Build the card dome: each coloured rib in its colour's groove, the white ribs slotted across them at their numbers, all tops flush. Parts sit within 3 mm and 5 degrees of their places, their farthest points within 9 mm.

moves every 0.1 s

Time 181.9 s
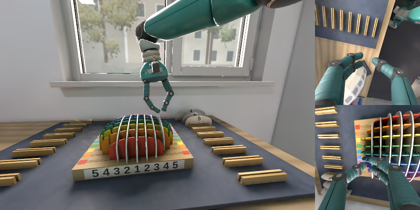C512 R502518338519598490403517484006t500488646i512511647m488511647e539460288 L389486283498600506525506403020t500519645i512482647m488482647e363452215 E512512

R500504501
R500505500
R500504500
R500504500
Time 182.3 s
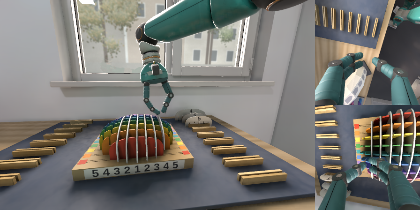C512 R502520339518598490403517484005t500488646i512511647m488511647e539461288 L389486283498600506525506403020t500519645i512482647m488482647e363452215 E512512

R500505500
R500506500i500501500
R501506500
R501505500
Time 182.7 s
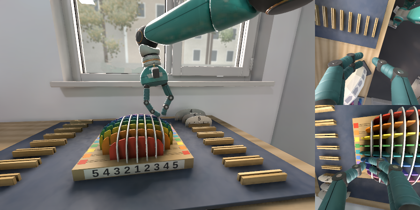C512 R502522339519598490403517484005t500488646i512510646m488511646e539462288 L389486283498600506525506403020t500519645i512482647m488482647e363452215 E512512

R500505501
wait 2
Rm500502501
hold
R500500500t500496499i500506500m500506501
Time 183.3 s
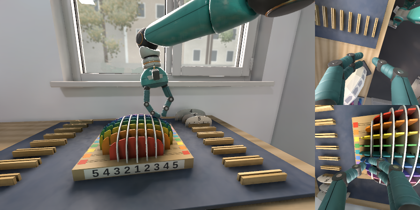C512 R502523339518598490403517484005t500488646i512510646m488510646e539463288 L389486283498600506525506403020t500519645i512482647m488482647e363452215 E512512

R500493500t500492499i500510500m500511501
R500485500t500493500i500511501m500512501
R500479500i500505500m500506500
R500479499i500501500m500500499
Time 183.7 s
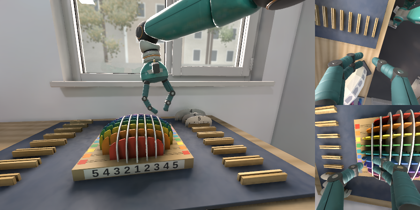C512 R502518339518598490403517484022t500481646i512520647m488520647e539460288 L389486283498600506525506403020t500519645i512482647m488482647e363452215 E512512

R500487500i500498500m500498500
Rm500498500
R500500500
hold
hold
